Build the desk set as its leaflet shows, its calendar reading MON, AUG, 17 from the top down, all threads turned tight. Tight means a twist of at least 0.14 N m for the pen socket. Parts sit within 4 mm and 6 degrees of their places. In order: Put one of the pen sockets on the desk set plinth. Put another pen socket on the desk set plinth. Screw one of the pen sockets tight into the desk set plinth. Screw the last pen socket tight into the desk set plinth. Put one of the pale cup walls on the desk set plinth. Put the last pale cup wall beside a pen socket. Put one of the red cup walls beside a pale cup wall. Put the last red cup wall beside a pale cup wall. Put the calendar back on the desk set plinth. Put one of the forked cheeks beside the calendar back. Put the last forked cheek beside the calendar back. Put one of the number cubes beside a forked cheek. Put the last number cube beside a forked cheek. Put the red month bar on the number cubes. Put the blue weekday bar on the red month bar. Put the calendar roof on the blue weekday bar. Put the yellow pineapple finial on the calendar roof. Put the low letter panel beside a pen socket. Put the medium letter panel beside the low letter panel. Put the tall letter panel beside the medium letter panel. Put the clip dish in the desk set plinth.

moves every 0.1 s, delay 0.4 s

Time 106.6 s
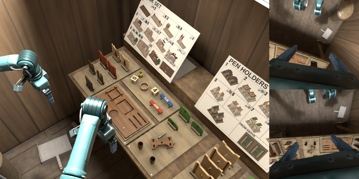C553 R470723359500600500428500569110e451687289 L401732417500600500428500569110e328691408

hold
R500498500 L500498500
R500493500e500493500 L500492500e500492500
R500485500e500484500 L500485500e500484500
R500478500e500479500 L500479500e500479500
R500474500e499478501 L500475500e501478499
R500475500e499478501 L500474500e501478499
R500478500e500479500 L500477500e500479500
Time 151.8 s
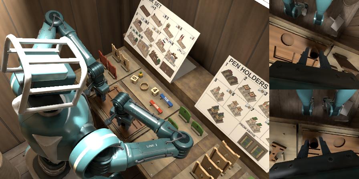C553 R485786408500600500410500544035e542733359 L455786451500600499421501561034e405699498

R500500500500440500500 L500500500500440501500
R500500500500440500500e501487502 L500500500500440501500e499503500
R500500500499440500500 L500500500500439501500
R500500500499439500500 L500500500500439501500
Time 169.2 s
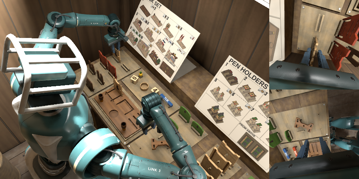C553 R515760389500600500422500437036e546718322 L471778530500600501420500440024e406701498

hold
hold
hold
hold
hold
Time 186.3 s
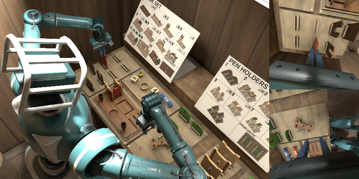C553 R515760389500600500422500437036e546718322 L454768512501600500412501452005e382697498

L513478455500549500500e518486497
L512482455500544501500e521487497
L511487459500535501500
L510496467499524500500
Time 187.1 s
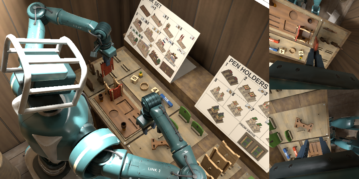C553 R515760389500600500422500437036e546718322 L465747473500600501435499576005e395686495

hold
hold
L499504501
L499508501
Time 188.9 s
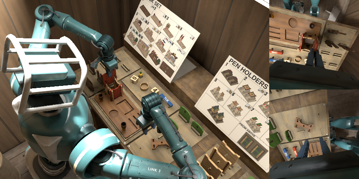C553 R515760389500600500422500437036e546718322 L467763468500600500441500581005e400691497

L500512500
L500510500
L500509500
L500506500
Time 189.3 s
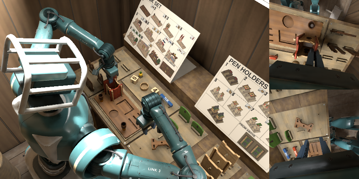C553 R515760389500600500422500437036e546718322 L467774468500600499441500581005e402696498

hold
hold
L500502501500500500500
hold
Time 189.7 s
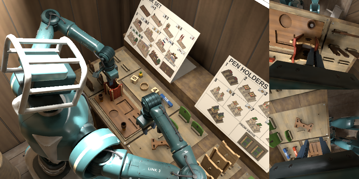C553 R515760389500600500422500437036e546718322 L467777468500600500441500581005e403698498

L500502501500500500519
hold
L500501500
hold
L500497499
L500488500
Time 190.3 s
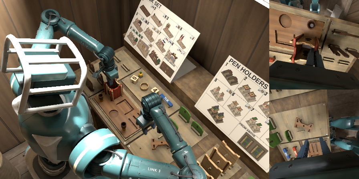C553 R515760389500600500422500437036e546719322 L467777468500600500441500581013e402698498

L499478501500498500500
L494471502500491500500e487485498
L487471504500481500500e480485498
L478481506500469500500e472492499
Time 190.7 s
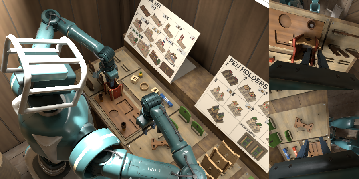C553 R515760389500600500422500437036e546718322 L467776468500600500441500581024e402697498

L472493508500459500500e468500499
L471502509500455500500e467504499
L473506508499455500500e469506498
L474508508499455500500
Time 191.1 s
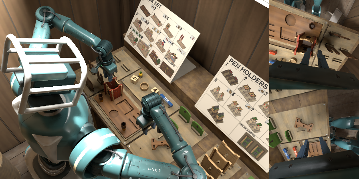C553 R515760389500600500422500437036e546718322 L463765469501600500426500567024e394692497

L473511508500455501500
L473514508500456501500
L474516507500460501500
L479517505500471501500
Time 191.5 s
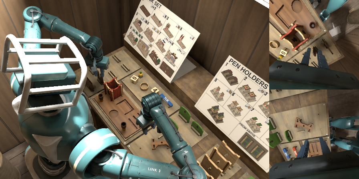C553 R515760389500600500422500437036e546719322 L451766473501600499400501508024e379695497

L486516504500484500500
L494510502500493500500
hold
L500500500
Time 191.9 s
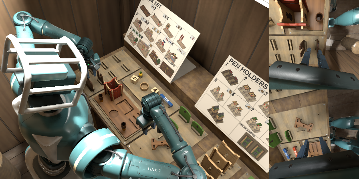C553 R515760389500600500422500437036e546719322 L439772476500600500414500449024e368701495

hold
L500501500
L500507499501501500500
L499515499501501501500
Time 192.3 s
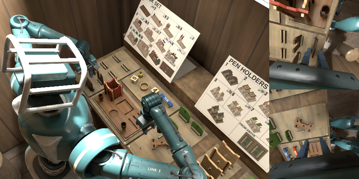C553 R515760389500600500422500437036e546719322 L437775477500600500420500440024e366703494

L499518499
L499516500e502510502
L500509500
hold
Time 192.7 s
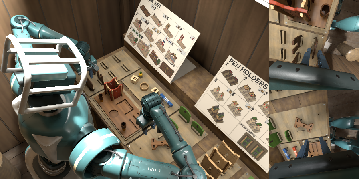C553 R515760389500600500422500437036e546719322 L437779476500600501419500441024e367703495

L500500500
hold
L500500500500500500476
hold
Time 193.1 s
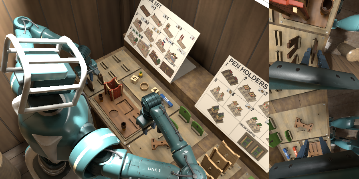C553 R515760389500600500422500437036e546718322 L437783476499600501419500441024e368706496

hold
hold
hold
hold
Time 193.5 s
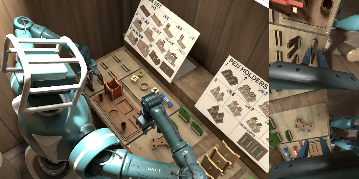C553 R515760389500600500422500437036e546718322 L436783476499600501419500441017e368706496

L500498500
L500490500
L500479500
L501466500
L503457498
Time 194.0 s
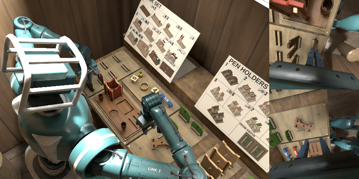C553 R515760389500600500422500437036e546718322 L437783476499600501419500441005e368706496

L513456493
L524460487
L533467481e541472506
L539474478e549470503
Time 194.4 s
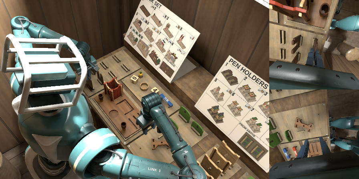C553 R515760389500600500422500437036e546718322 L437772476500600501419500441005e365703494

L542480476e553474500
L544485475e554479497
L545490475e555483493
L546494475
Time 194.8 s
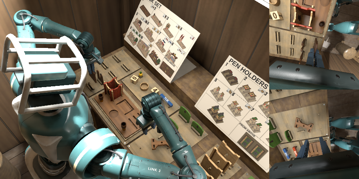C553 R515760389500600500422500437036e546718322 L448756470499600501419500441005e382692496

L546498474
L546503474
L544513476
L539523479
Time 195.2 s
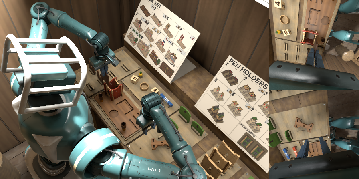C553 R515760389500600500422500437036e546718322 L467750459499600501419499441005e405684494

L526535486e532513489
L512544494
L503543499
L500537501
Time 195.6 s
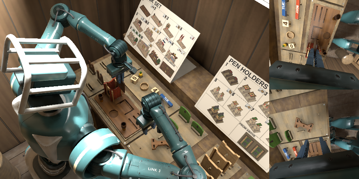C553 R515760389500600500422500437036e546718322 L486753448499600500419499441005e427686487

L500529501
L500521500
L500511500
hold
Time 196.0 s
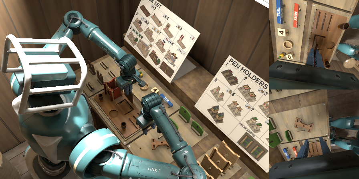C553 R515760389500600500422500437036e546718322 L491770446499600500419500441005e434693486

hold
L499500500
hold
L501503500
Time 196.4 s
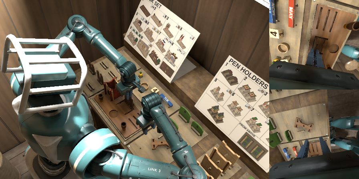C553 R515760389500600500422500437036e546718322 L492778446499600501419500441005e435697486

L501506500
L501507500
L500507501
L500508501
L500507500
hold
